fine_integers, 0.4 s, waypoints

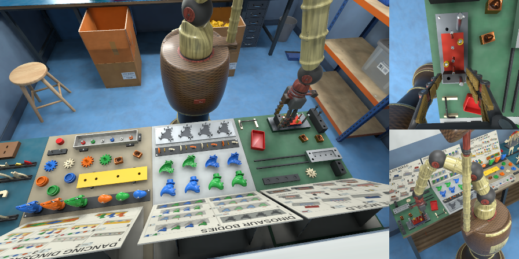R 366 379 58, -1 -1 -100, 100 -1 -1, 68. Base. Camera 877 -134 800, -56 10 -83, 14 99 2
36630,37945,5775,-22304,-22057,196,6764,0,0,0

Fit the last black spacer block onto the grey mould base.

38895,39639,10775,-22223,-22091,55,6764,-9,49,1
